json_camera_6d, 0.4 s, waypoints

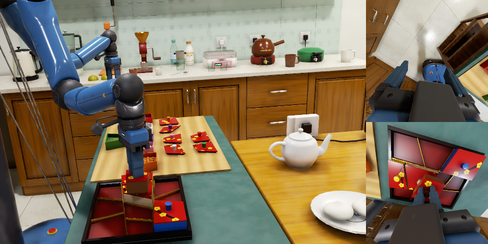R -124 129 970, 4 95 31, 49 25 -83, 17. L -366 -221 1943, 5 95 30, 57 22 -79, 94. Base. Camera 531, -5 -95 -31
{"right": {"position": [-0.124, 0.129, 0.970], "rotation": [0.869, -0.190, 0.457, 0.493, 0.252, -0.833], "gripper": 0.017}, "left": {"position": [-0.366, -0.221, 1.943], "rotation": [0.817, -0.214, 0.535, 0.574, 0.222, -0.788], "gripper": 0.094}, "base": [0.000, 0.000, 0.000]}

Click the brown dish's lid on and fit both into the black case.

{"right": {"position": [-0.114, 0.169, 0.880], "rotation": [0.831, -0.210, 0.516, 0.554, 0.227, -0.801], "gripper": 0.000}, "left": {"position": [-0.366, -0.221, 1.942], "rotation": [0.817, -0.214, 0.535, 0.574, 0.222, -0.788], "gripper": 0.094}, "base": [0.000, 0.000, 0.000]}
